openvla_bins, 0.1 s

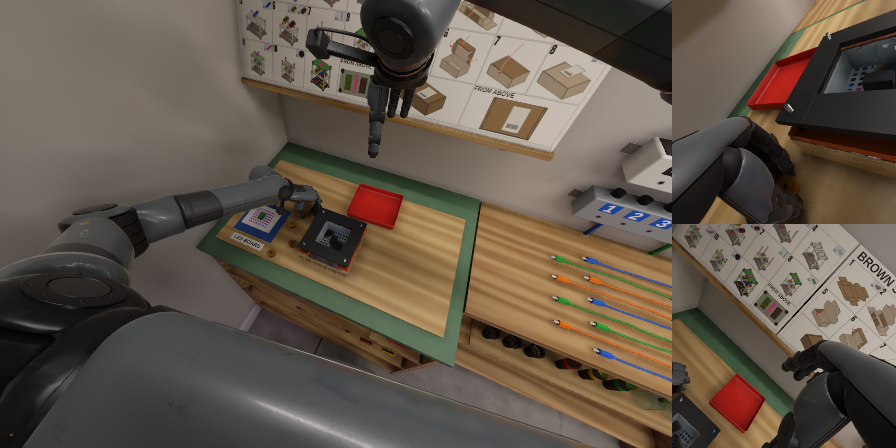R 77 -168 426, 0 56 83, 27 -80 54, 96, tips 17 -13 122, 29 106 123, 6 107 125, -18 107 121. L -93 -39 848, 0 57 82, -88 40 -27, 24, tips 17 -25 124, 25 -65 124, 6 -67 124, -14 -43 57. Base. Head 16 56. Camera 712, 0 -56 -83

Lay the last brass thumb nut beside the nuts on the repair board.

128 128 128 128 128 128 255 128 128 128 128 128 128 128 128 128 128 128 128 128 123 120 128 128 128 111 128 132 128 128 122 129 128 123 128 128 128 130 128 128 128 128 128
